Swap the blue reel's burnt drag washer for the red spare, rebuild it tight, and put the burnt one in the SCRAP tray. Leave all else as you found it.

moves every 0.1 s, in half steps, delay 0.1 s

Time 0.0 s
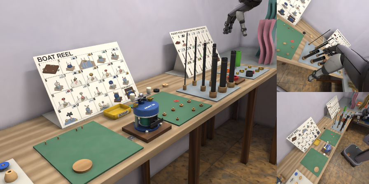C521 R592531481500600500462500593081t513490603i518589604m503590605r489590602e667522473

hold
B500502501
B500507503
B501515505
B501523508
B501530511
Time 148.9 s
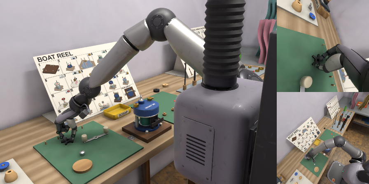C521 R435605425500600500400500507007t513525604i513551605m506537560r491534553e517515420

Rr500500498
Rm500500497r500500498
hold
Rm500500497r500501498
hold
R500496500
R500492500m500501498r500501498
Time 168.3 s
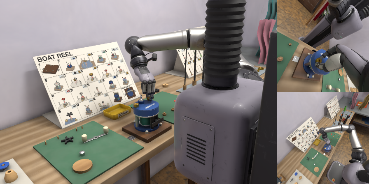C521 R507581449499600499546500411006t514526604i513551605m506538553r491535547e565532455

R501498497502382499500e452454475
R501498497503420496500
hold
hold
Rt498510497m500500499r500501499
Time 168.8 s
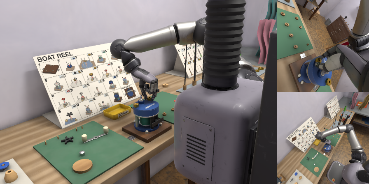C521 R507580449500600499593500464005t514527604i513552605m506538553r491535547e556525451

hold
Rt498507498i501493498
Rt499502500i500498500m500500501r500499501
Rt500499500i500501500m500500501r500499501
Rt500497500i500502500
Rt500496500i500503500
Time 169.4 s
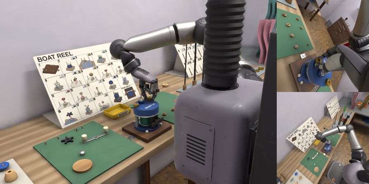C521 R507580449500600500594500465008t514525605i513553605m506538553r491535547e555525451

Ri500503500
Ri500502500m500500501r500500501
Rm500499504r500499504
Rt499499500i500501500m500500505r500498505
Rm500500505r500498505
R499498498500512500500m500500502r500500504
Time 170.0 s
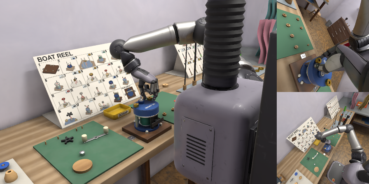C521 R507580449500600500594500465012t514522605i513556605m506537557r491534551e555525451

R499498498500552500500m499500502r500500503
R499500498500592500500m499500502
R499500498500618500500
R497498499500626500500i499501500m500500502
R497498499500628500500
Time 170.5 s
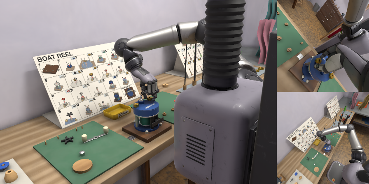C521 R507581449500600500570500429013t513521605i513557605m505537560r491534555e559525451

R498498501500628500500
R500498500500628500500m500500501
R500498500500628500500
R499498498500628500500
R499498498500628500500e606524475
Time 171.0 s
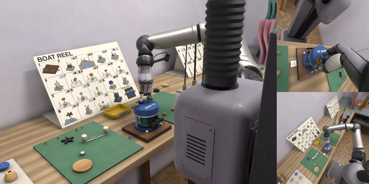C521 R507581450500600501481501402014t513521605i512558605m505537562r491534555e577526451

R499498498500628500500
R499498498498626501500e597548474
R496498497499624503500e582568481
R496498497499622503500e564584490
R497498499501624502500e542572494
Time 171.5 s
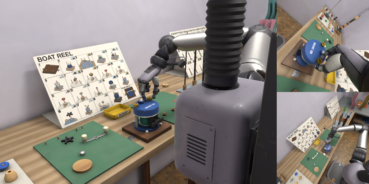C521 R507581450501600500409501460013t513521605i512557605m505537562r491534555e599534446

R498496501500624500500e519550502
R501496502501626502500
R501498502501628502500
R500498500503630501500
R497496499503630501500
